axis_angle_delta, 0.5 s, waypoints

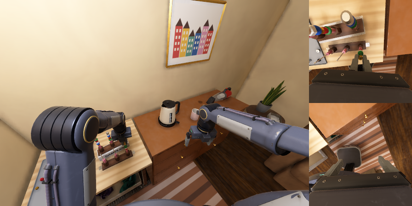R 364 -254 1063, 0 0 -100, 0 -100 0, 110. L 455 170 957, 1 0 -100, 21 -98 0, 12. Base. Camera 59 -5 1568, 80 -4 -60, -5 -100 0

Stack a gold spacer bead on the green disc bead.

right position: 0.0 0.0 0.0
left position: 0.0 -0.1 -2.3; rotation: 0.14 0.49 -0.86 0.5; gripper: 2.7
base: 0.0 0.0 0.0
